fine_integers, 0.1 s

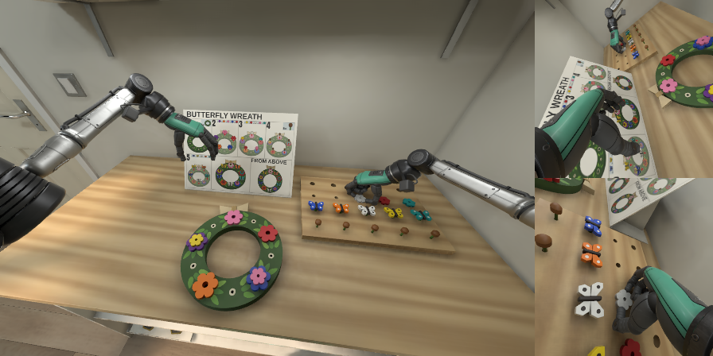R 608 -296 17, -1 1 -100, 57 82 0, 19, tips 17 22 107, 17 67 108, 7 44 75, -10 40 66, -21 39 60. L 620 251 178, 1 0 -100, -14 99 0, 78, tips 15 0 124, 21 -93 125, 4 -93 125, -12 -93 122, -27 -91 108. Base. Head 3 32. Camera 147 5 481, 78 4 -63, 5 -100 -1
60802,-29621,1741,-9298,-29891,-34,1851,1665,2189,10679,1721,6717,10760,654,4363,7450,-982,4040,6573,-2141,3936,5978,61954,25117,17769,-2252,31284,-5,7774,1523,-24,12433,2081,-9316,12535,362,-9281,12535,-1241,-9323,12192,-2667,-9130,10834,0,0,0,502,5500

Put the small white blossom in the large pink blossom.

60757,-29719,1552,-9296,-29873,11,1601,1665,2489,10579,1721,6517,10660,654,4363,7250,-990,4101,6493,-2086,3955,5937,61989,25107,17751,-2253,31288,1,7794,1520,20,12440,2075,-9321,12505,367,-9281,12524,-1238,-9343,12191,-2744,-9468,10664,-9,10,0,509,5495
